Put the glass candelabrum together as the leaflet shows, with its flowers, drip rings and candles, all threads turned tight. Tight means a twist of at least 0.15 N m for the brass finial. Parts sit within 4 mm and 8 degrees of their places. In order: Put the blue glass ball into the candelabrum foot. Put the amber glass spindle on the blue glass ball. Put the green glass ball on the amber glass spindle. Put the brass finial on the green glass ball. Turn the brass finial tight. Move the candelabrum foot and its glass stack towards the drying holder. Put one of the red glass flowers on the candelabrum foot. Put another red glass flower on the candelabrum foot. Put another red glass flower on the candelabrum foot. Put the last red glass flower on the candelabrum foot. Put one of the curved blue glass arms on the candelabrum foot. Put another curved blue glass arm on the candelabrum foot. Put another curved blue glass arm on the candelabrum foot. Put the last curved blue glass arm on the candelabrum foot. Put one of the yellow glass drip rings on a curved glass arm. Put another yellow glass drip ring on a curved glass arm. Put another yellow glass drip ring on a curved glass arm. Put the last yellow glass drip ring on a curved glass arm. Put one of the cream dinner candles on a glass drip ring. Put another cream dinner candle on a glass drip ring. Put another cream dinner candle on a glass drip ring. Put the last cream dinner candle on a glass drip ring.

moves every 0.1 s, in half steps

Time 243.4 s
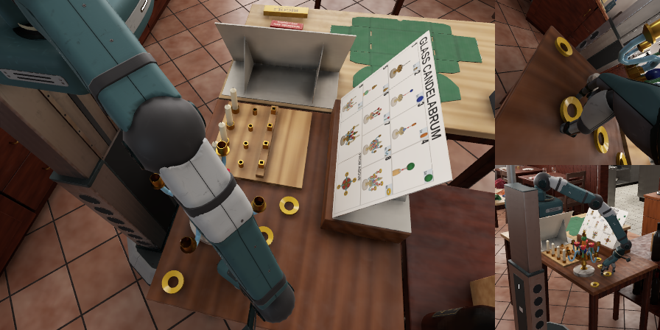C558 R485701289510598515419500558043t515507625i515587626m506543573e471577307

hold
Rt500504500i500494500
Rt500506500
Ri500494500
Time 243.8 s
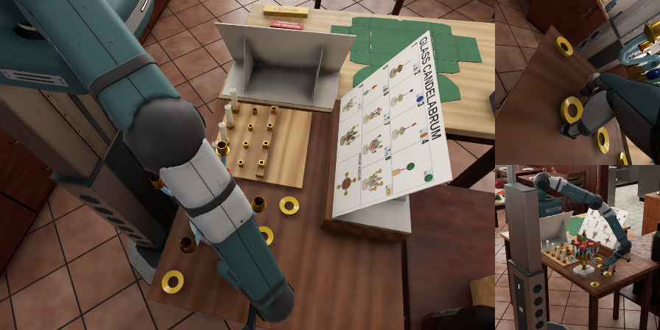C558 R485701289510598514419500558041t515508624i515584625m506544574e471577307

Rt500504500i500495500
Rt500504500i500495500
Ri500495500
Rt500504500i500495500
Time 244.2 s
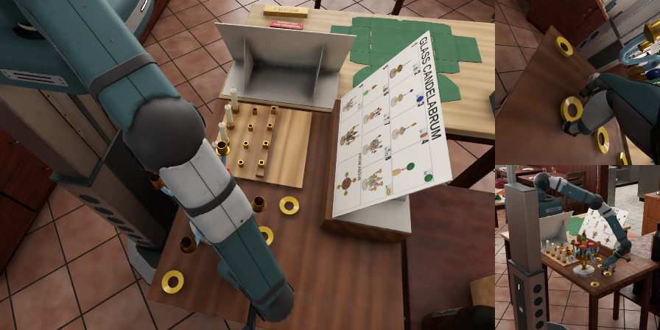C558 R485701289510598514419500558034t515512624i515579625m506544574e471577307

Rt501501500i501498500
Rt501505500i501495500m500500499
R500500500t501510499i501491499m500500497
R500496500i501490499
R500480500t501511499i501488499m500500497
R500462500m500500497
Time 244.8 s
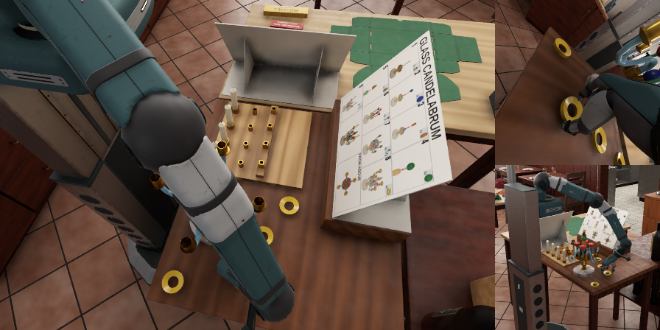C558 R485698289510598514419500558032t515513624i515578625m506544570e471574307

R501452498t500511499m500500497
R500452500m500500497
R500462500
R500476500m500500497
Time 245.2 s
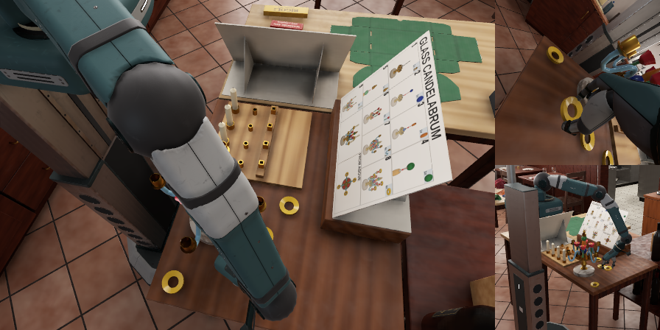C558 R485689289511598514419500558032t515513624i515577626m506544567e474562304

R500488500
R500496500m500500497
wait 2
Ri501489498m500501499
hold
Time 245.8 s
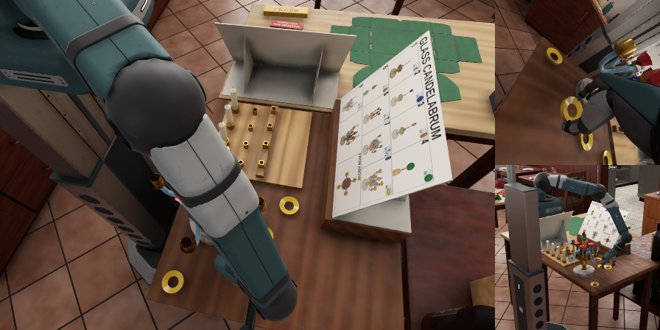C558 R485688289510598514419500558032t515513624i515577626m506544563e474561304

hold
R499470502
R496438502
R493414505
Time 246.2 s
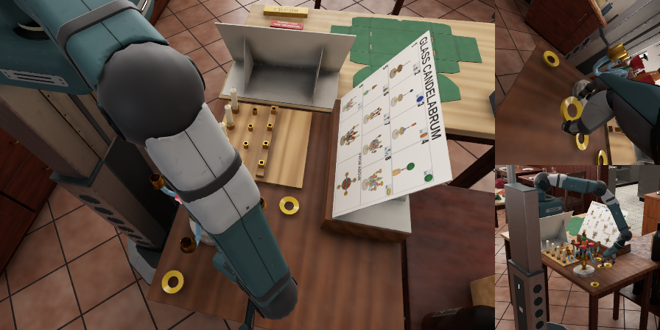C558 R485682289511598514419500558033t515513624i515577625m506545563e474554303

R485402511
R478396518502502501500
R468398523502502501500
R458404532500502500500
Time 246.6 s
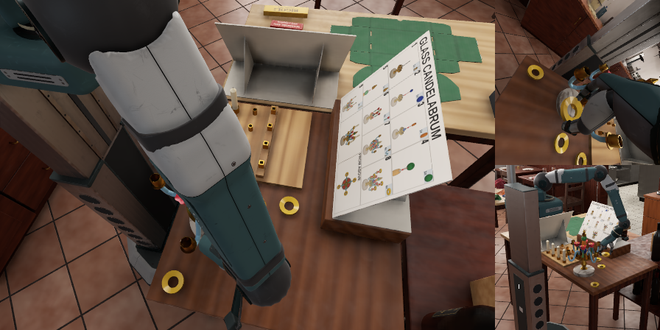C558 R480661293511598514419501559033t515513624i515577625m506545563e473530303

R448412540500504500500
R442424548502504501500
R436436556503504500500
R428450562503504500500
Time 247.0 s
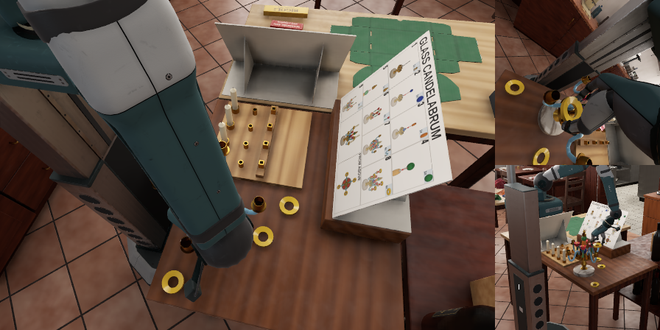C558 R468644303513598513421502561033t515513624i515577625m506545563e466509306

R426464568502506501500
R423480574502508501500
R425494575500508500500
R426508577500508500500
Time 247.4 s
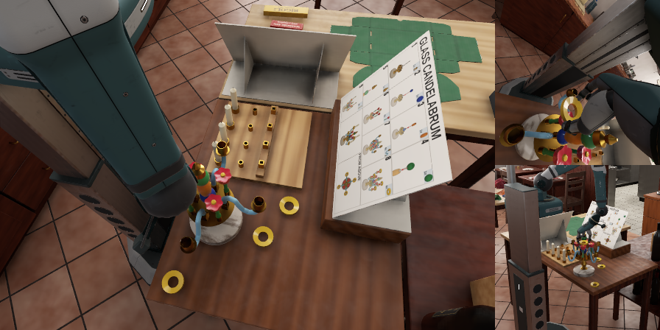C558 R451639318514598512425502566033t515513624i515577625m506545563e460499308

R432522576502508501500
R444534568
R458538557500502500500
R475534539
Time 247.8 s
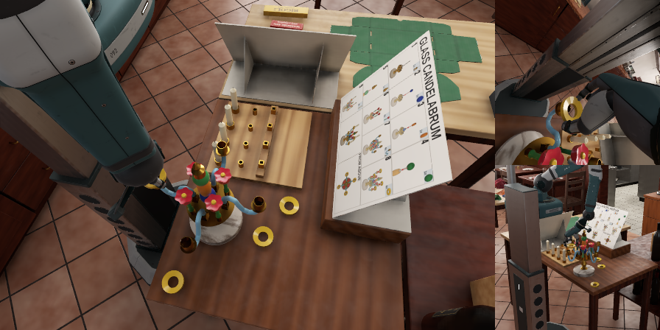C558 R439646333515598512427502569033t515513624i515577625m506545563e458505304

R488524521
R496514507
hold
hold
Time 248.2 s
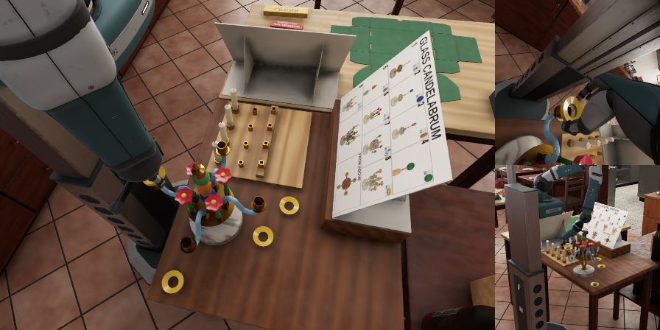C558 R437649336515598512427502569033t515513624i515577625m506545563e459509302

R500500500
hold
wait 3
R500504500
R499510502498500499500
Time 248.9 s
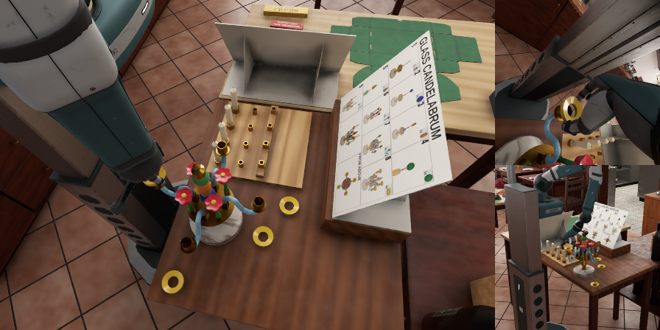C558 R437650336515598512427502569033t515513624i515577625m506545563e460510302

R499514502
R500516500
R501522498
R503526500500498500500
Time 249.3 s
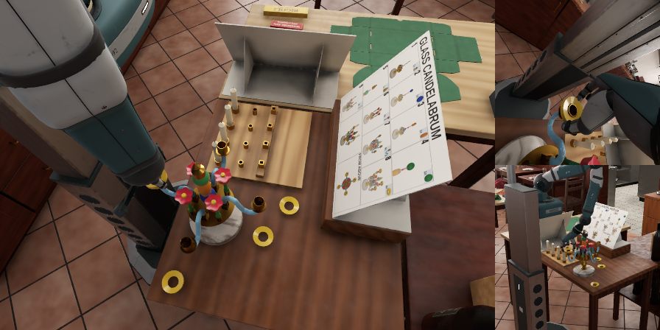C558 R437655336515598512427503569033t515513624i515577625m506545563e461514300

R503522500
R503516500t501508499i501492499
Rt500503500i500497500
Rt500499500i500501500
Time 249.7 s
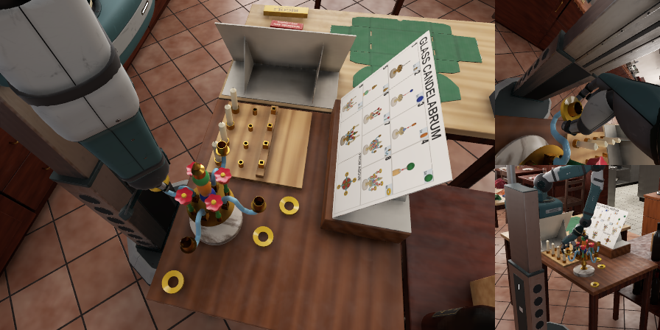C558 R438657336515598512427503568034t515513624i515578625m506545563e462517299

R500502500t500496500i500503500
Rt500495500i500504500
Rt500493500i500508500m500499505
Rt500497500i500506500m500500506
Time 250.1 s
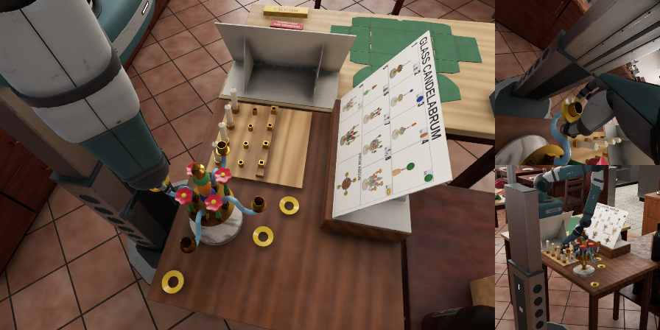C558 R438658336515598512427503568043t515507624i515585625m506544566e462518299

Ri500503500m500500506
Rm500500506
Rm500499505
hold
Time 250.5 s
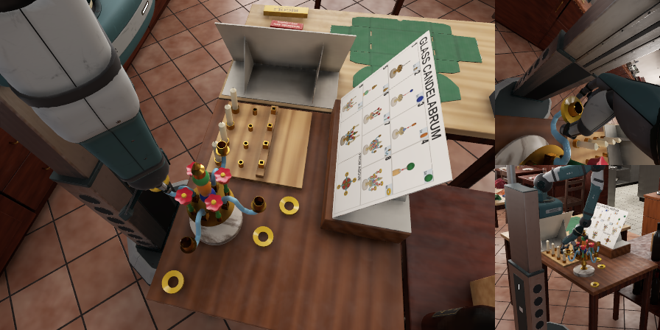C558 R438658336515598512427503568043t515507624i515587625m506544573e462518299

Rm500500502
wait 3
Rt500497500i500503500
hold
Ri500502500
hold
hold
R501474498
R502450494
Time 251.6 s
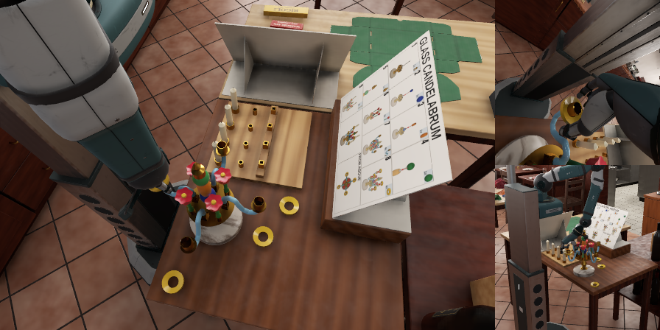C558 R438656335515598512427503568047t515504624i515589625m506544574e462515300

R500450474501508498500
R501464449504514498500
R505490419504518498500
R510514400505516497500
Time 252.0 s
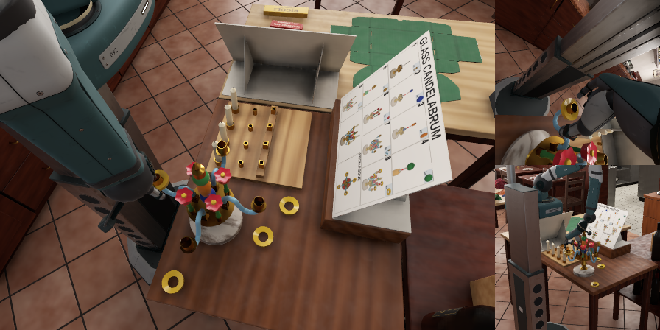C558 R438648325517598512433503574047t515504624i515589625m506544574e452507299

R514534395505510497500
R519544399507504495500
R523552403507500495500
R530558408505496494500
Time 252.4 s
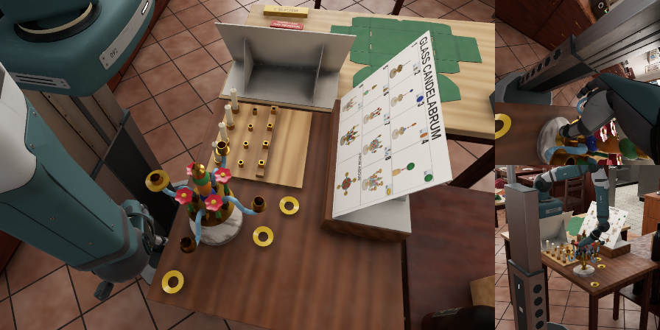C558 R442657303521596517436500577047t515504624i515589625m506544574e446518291

R537562414504492495500
R545566420504488495500
R556568432504484495500
R565570447504482495500
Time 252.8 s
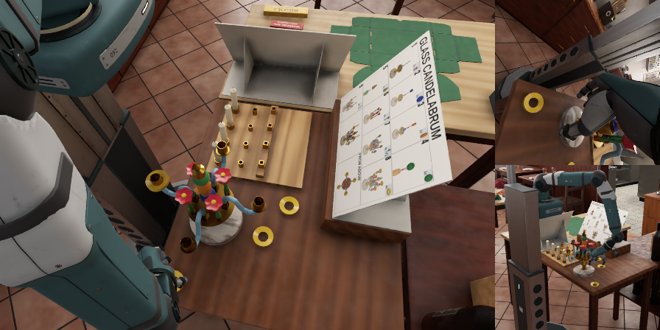C558 R452670286522595523430499571047t515504624i515589625m506544574e450538288

R576570467501478496500
R587566489500474497500
R594554515500472497500
R594544536498470499500
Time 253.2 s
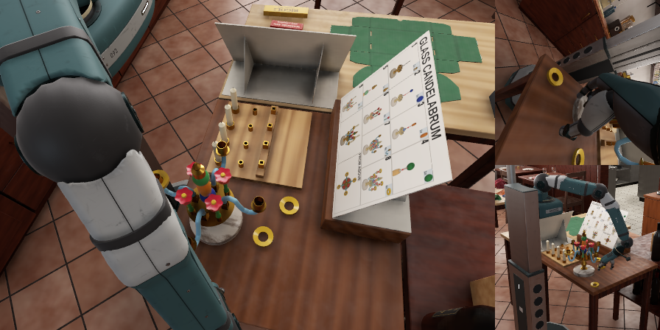C558 R470684283519594529418499557047t515504624i515589625m506544574e462558294

R590534554498470499500
R585526567498468499500
R580518576498468499500
R573512578498468499500
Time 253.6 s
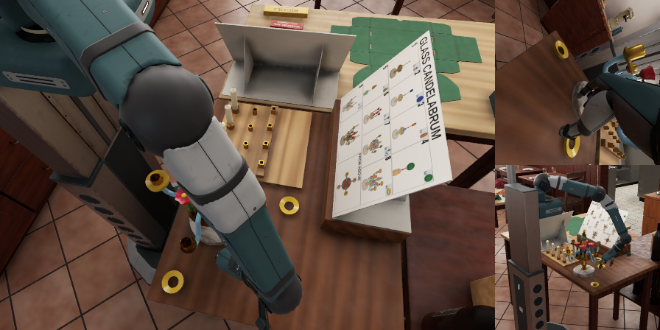C558 R489690297512594532407499536047t515504624i515589625m506544574e477565308

R563510575501470498500
R552508566501474498500
R536508545500482500500
R520508527500490500500
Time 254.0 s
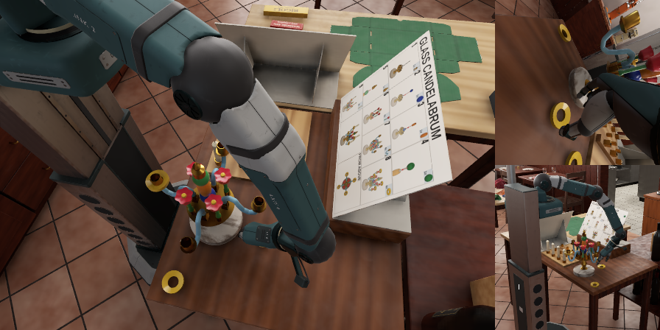C558 R500692312506594534402499518047t515504624i515589625m506544574e487567320

R507506511
hold
hold
hold
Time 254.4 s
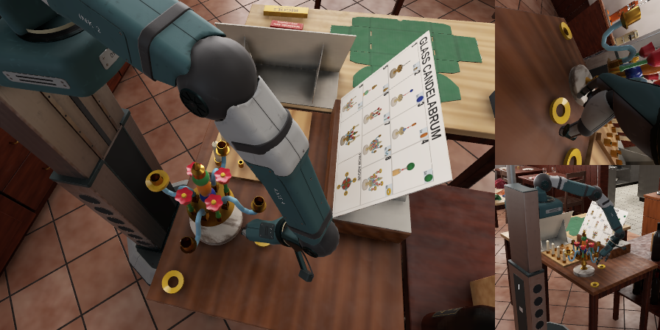C558 R501693313505594534401499516047t515504624i515589625m506544574e487568321

hold
hold
R498520499
R497538497500500497500
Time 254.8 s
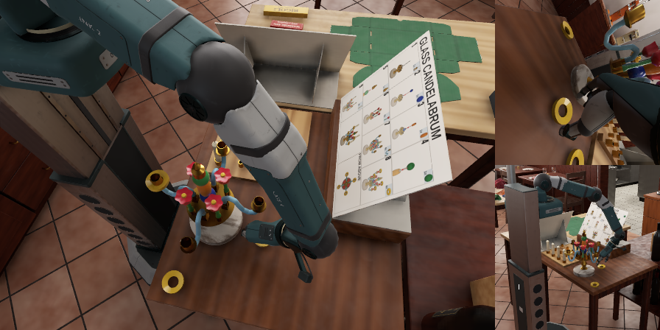C558 R501696313505594534401499516047t515504624i515589625m506544574e487570321

R497540497
R501528498
R501514498
R500504500
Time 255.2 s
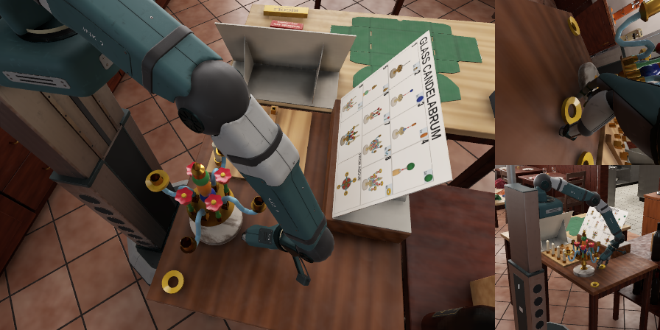C558 R501701313506594534401500516047t515504624i515589625m506544574e484577323

hold
Rt500505500i500495500
hold
Rt500505500i500496500
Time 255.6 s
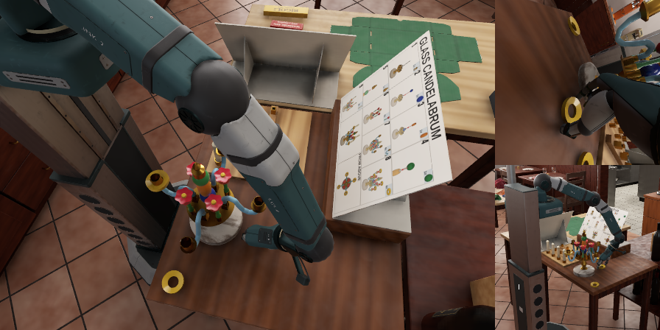C558 R501701313506594534401501516041t515508624i515585625m506544574e485577322

Rt500504500i500495500
Rt500504500
Rt500504500i500495500
Ri500495500
Rt500504500i500495500
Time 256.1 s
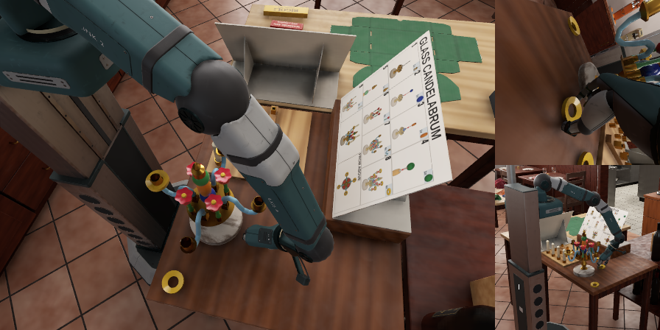C558 R501701313506594534401501516034t515512624i515579626m506544574e485577322

Rt500502500i500498500
Rt501506499i501494499m500500498
Rt501510499i501490499m500500497
Rm500500497
R500496500t501512499i501489499m500500497
R500480500m500500497
R500462500m500500497
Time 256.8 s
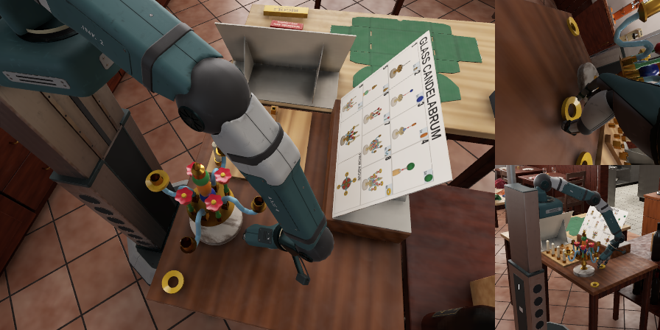C558 R501699313506594534401501516032t515514624i515578626m506544570e485575322

R500452500t500511499m500500497
R500452500
R500462500m500500497
R500476500
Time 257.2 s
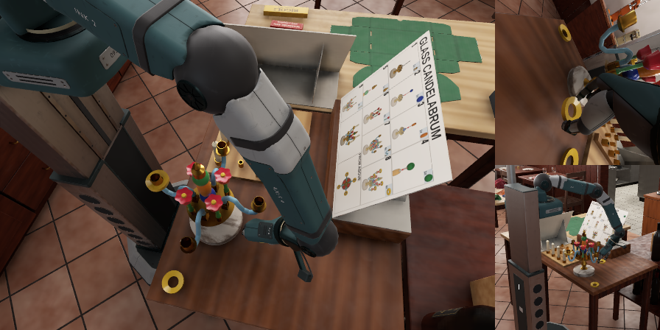C558 R501689313506594533401501516032t515514624i516578626m506544566e488563320

R500488500m500500497
hold
hold
Rm500501499
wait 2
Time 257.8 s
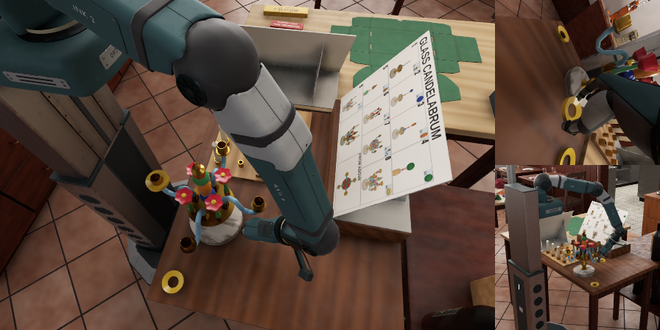C558 R501688313506594534401501516033t515514624i516578626m506545563e488562320

R490476490502504501500
R476452475500510503500
R462434461499516502500
R451426452500520500500
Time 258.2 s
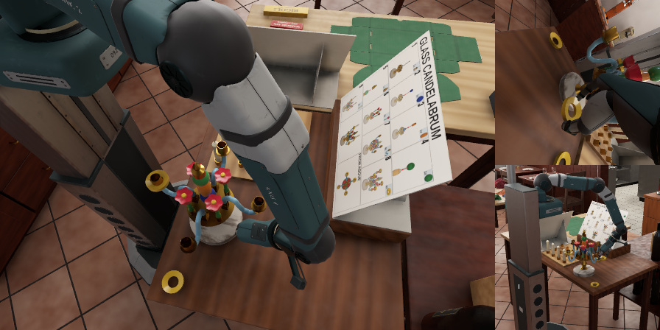C558 R496679308508594533403500523033t515514624i516578626m506545563e486552315

R447422448500522500500
R444422449499524502500
R444420451500524503500
R444420454500522503500
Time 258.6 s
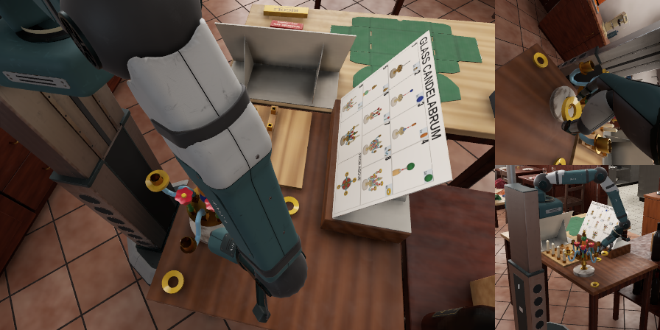C558 R484662296514594531408500540033t515514624i516578626m506545563e475534305

R445418457500522503500
R444416461500522503500
R446414468499520502500
R446412474499518502500
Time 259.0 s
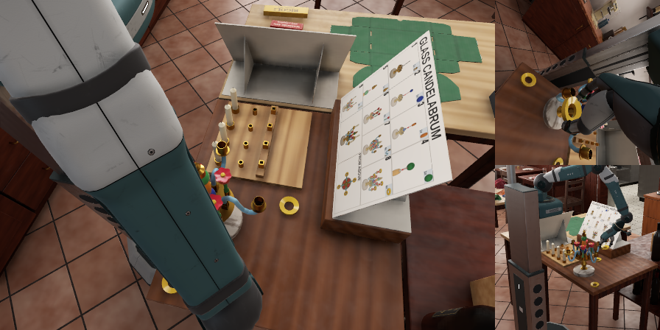C558 R472644287518594528416500555033t515514624i516578626m506545563e463518300

R448408488500516503500
R453406503500514503500
R464410528
R474416554
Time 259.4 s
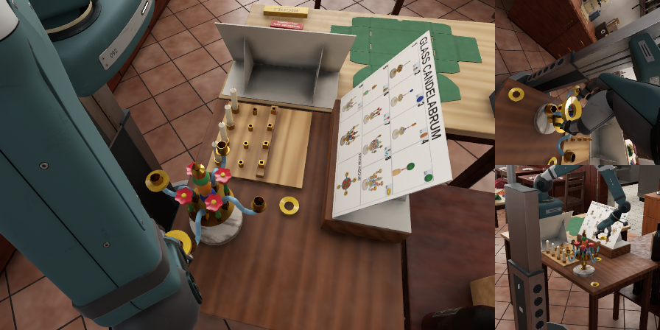C558 R461624288520595525422500563033t515514624i516578626m506545563e452500304

R490434578500492503500
R506454593502484501500
R518474603502474501500
R524488606502470501500
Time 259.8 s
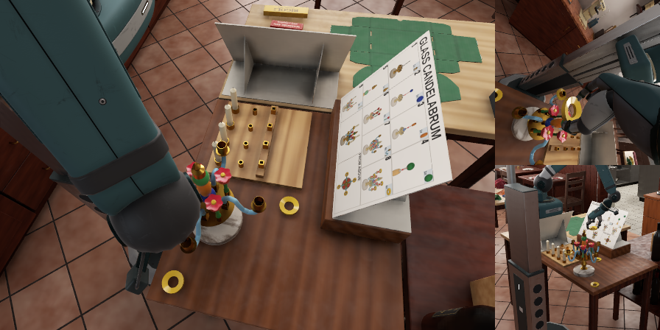C558 R461614307517595526416500554033t515514624i516578626m506545563e453486317

R530502602502466501500
R532514596502462501500
R530522590502462501500
R529526584502462501500
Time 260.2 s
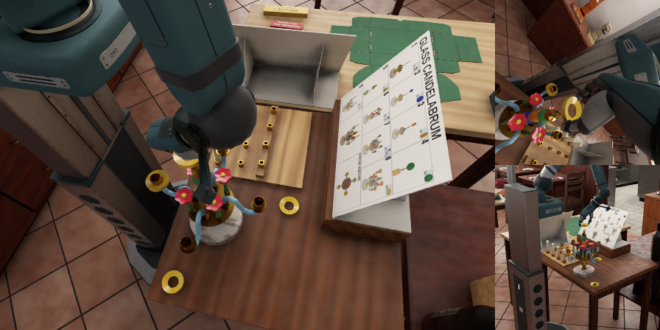C558 R467616328508595530405499530033t515514624i516578626m506545563e464484330

R529532578501460498500
R527540577501460498500
R528548573500462500500
R529556571500462500500
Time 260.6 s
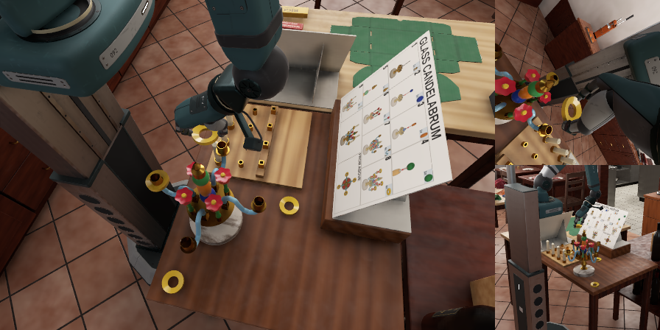C558 R473624345499595530400498501033t515514624i516578626m506545563e477489343

R526570566501464498500
R520582558501470498500
R511586537501480498500
R502580517501490498500
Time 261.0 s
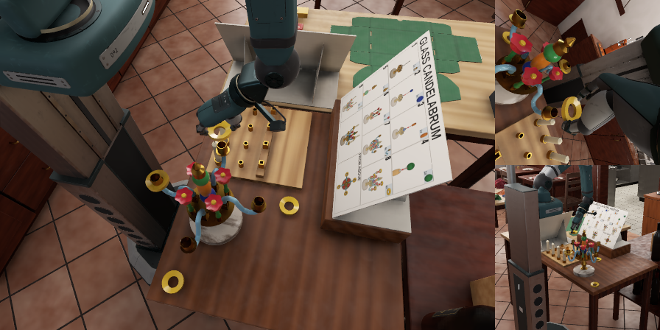C558 R477640358492595529402498480033t515514624i516578626m506545563e491503355

R496560502
R494538495500502497500
R495518496
hold
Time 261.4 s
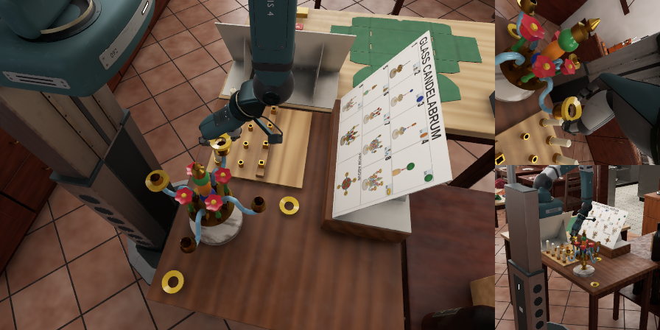C558 R476650358492595530402499479033t515514624i516578626m506545563e495511354

hold
hold
hold
R500504500499500502500
R500508500
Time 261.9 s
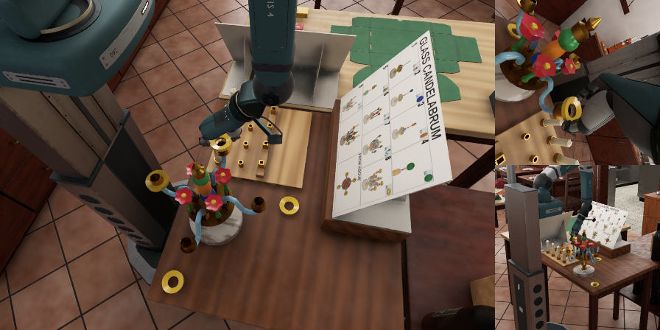C558 R476650358492595529402498479033t515514624i516578626m506545563e495512354

R500512500t502511499
R500516497500500500500
R500522497500502500500
R498526496
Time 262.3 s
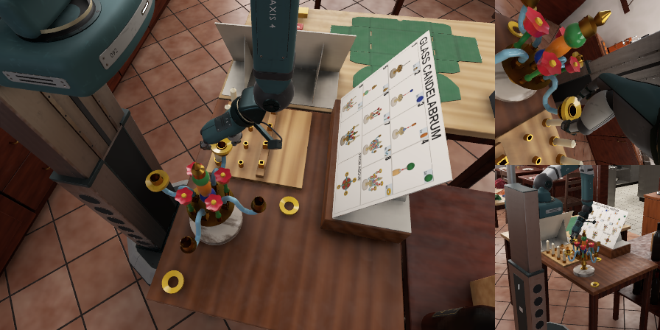C558 R476654357492595529402498480033t516513624i516578626m506545563e497515353

R500524497
R501516498t500509499i500492499
R498508499t500503500i500497500
Rt500499500i500501500
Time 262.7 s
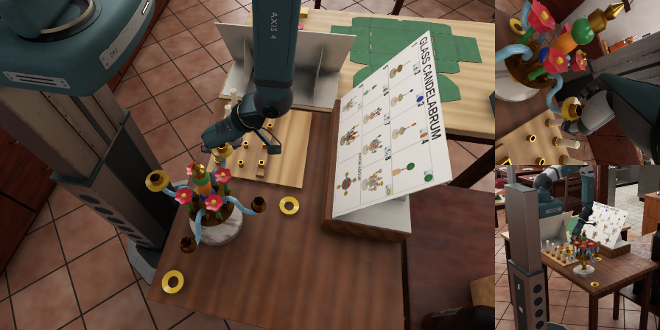C558 R476657357493595530402498481034t515512624i515578626m506545563e498519352

Rt501497500i501503500
Rt501495500i501505500
Rt500494500i500508500m500499505
Rt500497500i500506500m500499506
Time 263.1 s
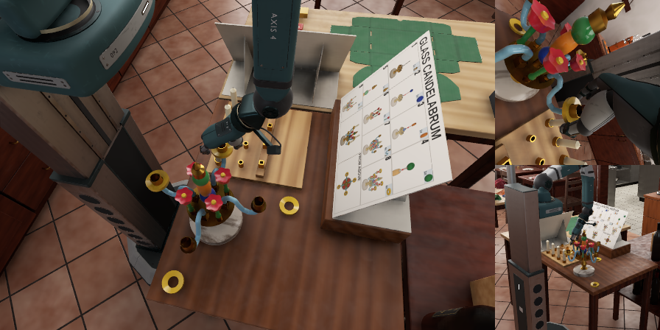C558 R476657357493595530402498481042t516507624i516585626m506544566e498519352

Rm500500506
Rt500501500m500500506
Rm500500505
hold
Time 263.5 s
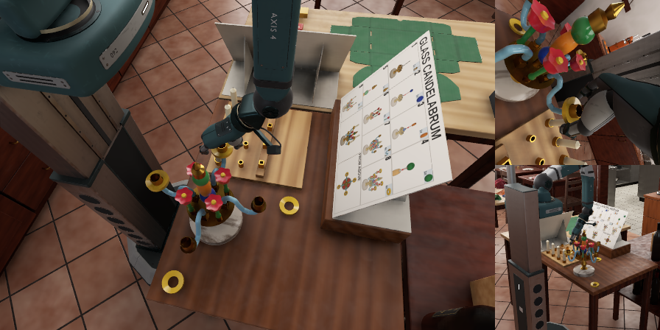C558 R476657357492595530402498481043t516507624i516587626m506544573e498519352

Ri499500500m500500502
R500500500
R500496500t500497500i500503500
R501476498
R504454498504496495500
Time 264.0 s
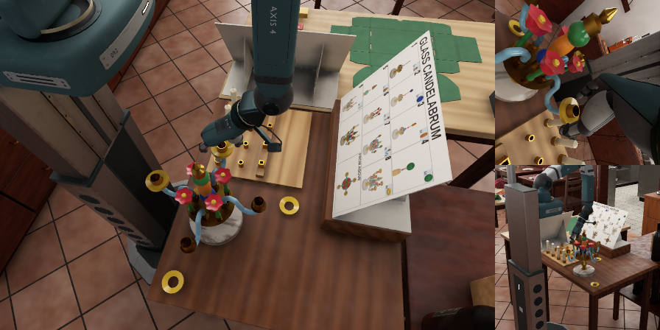C558 R476654357493595530402499480046t515505624i515589626m506544574e497517353

R516444500514482486500
R530444499524466474500
R548466495528456466500
R560494490528450463500
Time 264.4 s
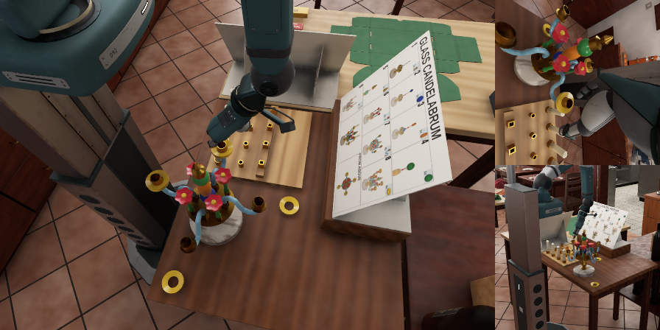C558 R485645357502589545413524457047t515505624i515589626m506544574e491503352

R562514484526448462500
R559524482522446461500
R553530479518444463500
R546530479513442462500
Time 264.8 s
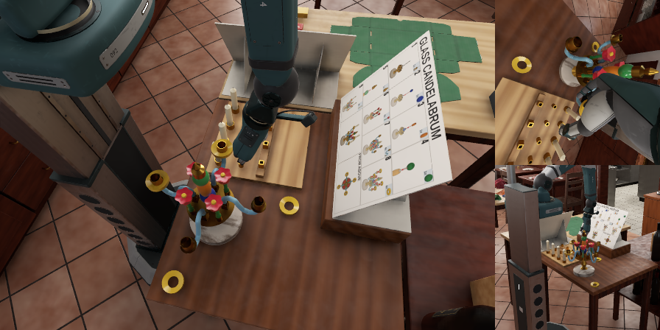C558 R497650354503580560447552433047t515505624i515589626m506544574e491505348

R543532479508440462500
R543532479504440464500
R541532479500438466500
R535534480496438468500
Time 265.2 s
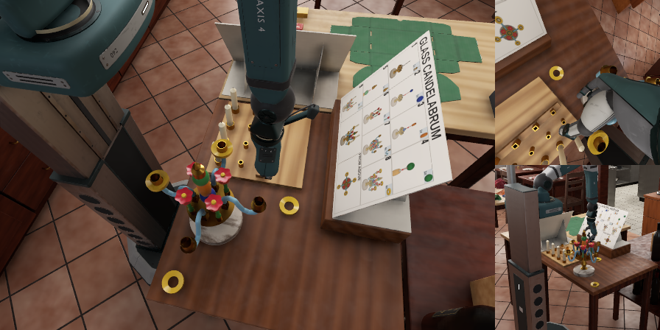C558 R506656349494578562496562421047t515505624i515589626m506544574e492509344

R535534480493438468500
R532534480489438470500
R529536480485436472500
R528538482482438472500
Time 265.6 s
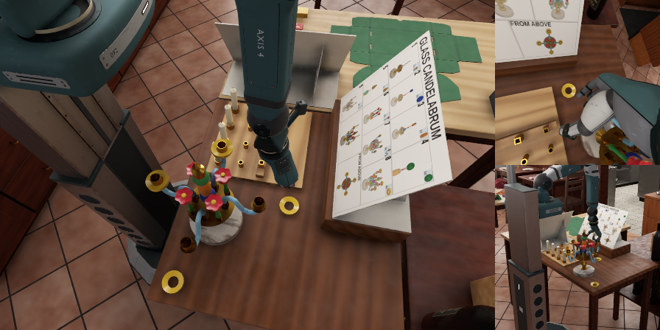C558 R512664344485586549546550426047t515505624i515589626m506544574e494516341

R525540482478438474500
R522542482474440476500
R521546484472440477500
R519550487468440479500
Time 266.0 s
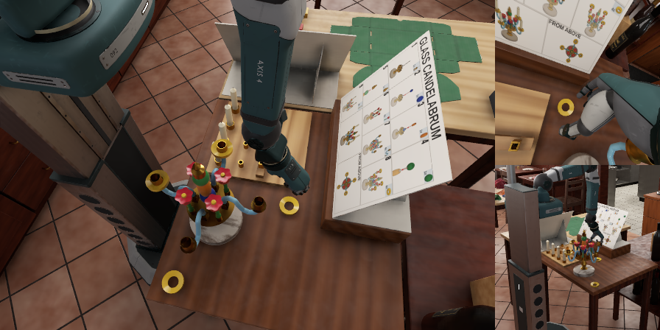C558 R517674339483596523582527449047t515505624i515589626m506544574e497526340

R516556490465442479500
R513560490464444481500
R511562493464450484500
R507562498469458485500
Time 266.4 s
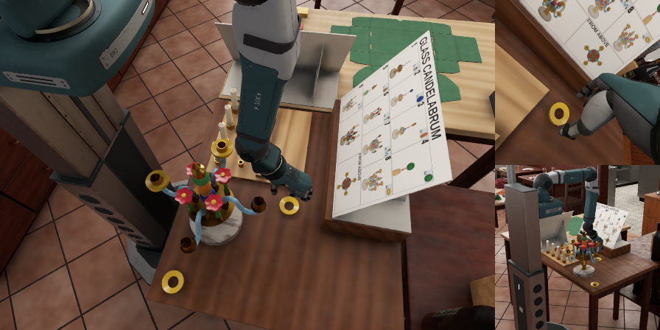C558 R521687336493599493598506481047t515505624i515589626m506544574e500542340

R502550501478470489500
R499534502485482493500
R499516502493492496500
hold
